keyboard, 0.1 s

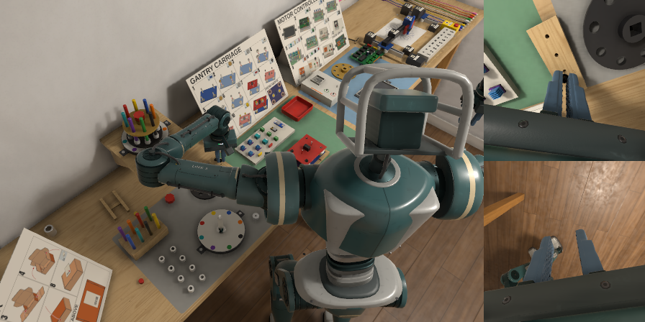R 809 972 956, -1 100 0, 96 1 -27, 30. L -80 1046 844, -1 100 1, -98 -1 -20, 7. Base. Camera 1946, 0 78 62, 100 0 0

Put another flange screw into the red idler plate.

L> d7 r18 w2 q3 x7
